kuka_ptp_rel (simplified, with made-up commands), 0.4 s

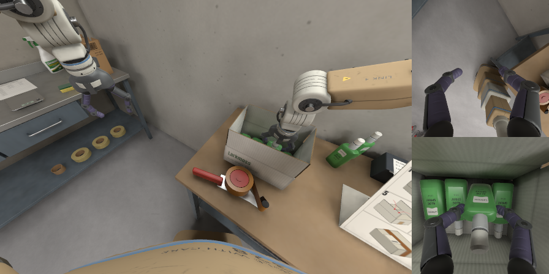R joints 109 21 -124 96 -65 -3 -78, 476 -257 104, 27 -15 -95, -49 -87 0, 54, tips 0 -36 146, 0 35 146. L joints 137 34 -127 96 -76 26 -103, 441 333 280, 17 7 -98, 38 -92 0, 70, tips 0 44 146, 0 -43 146. Torso joints 556. Base. Head 4 48. Camera 97 6 563, 66 5 -75, 7 -100 0

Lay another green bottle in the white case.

R: PTP_REL {A1 -2.99, A2 0.36, A3 0.62, A4 -1.98, A5 1.67, A6 3.61, A7 -1.68}
R: GRIP(38.6)
L: PTP_REL {A1 -0.05, A2 -0.06, A3 -0.02, A4 -0.12, A5 0.01, A6 0.03, A7 -0.06}
L: GRIP(69.9)
